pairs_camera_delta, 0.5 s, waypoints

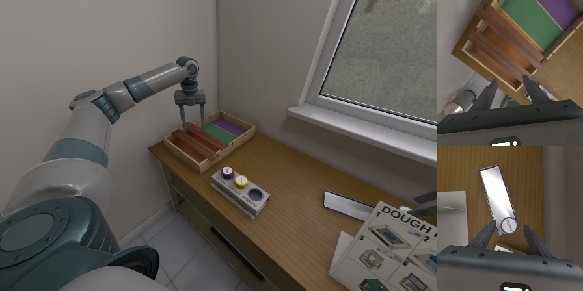R 691 213 582, -17 60 78, 80 -38 47, 78. L -118 -96 799, 1 77 64, 100 -6 6, 72. Base. Camera 652, 0 -77 -64

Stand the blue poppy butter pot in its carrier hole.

R: position x=-2 y=+35 z=+30 rotation rx=+0.0 ry=+0.1 rz=+0.0 | L: position x=+0 y=+0 z=+0 | base forward=+0 left=+0 turn_left=+0.0
